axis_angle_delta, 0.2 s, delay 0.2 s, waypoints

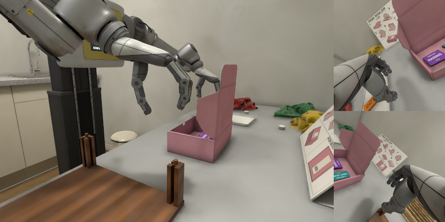R 590 -270 953, 19 8 -98, 89 41 21, 55, tips 13 15 134, 25 87 135, 7 86 135, -12 88 132. L 519 227 880, 0 0 -100, -99 -11 0, 56, tips 13 -15 134, 25 -87 136, 7 -87 135, -11 -88 132. Base. Camera 798 -604 1037, -50 83 -24, 86 52 1

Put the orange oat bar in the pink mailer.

right position: 0.0 0.0 0.0; rotation: 0.62 0.47 0.62 0.2; gripper: 5.6; thumb: 0.0 0.0 0.0; middle: 0.0 0.0 0.0; ring: 0.0 0.0 0.0
left position: 0.8 12.2 -1.0; rotation: 0.02 0.01 1.00 11.7; gripper: 5.5; thumb: 0.0 0.0 0.0; index: 0.0 0.0 0.0; middle: 0.0 0.0 0.0; ring: 0.0 0.0 0.0
base: 0.1 0.0 0.0
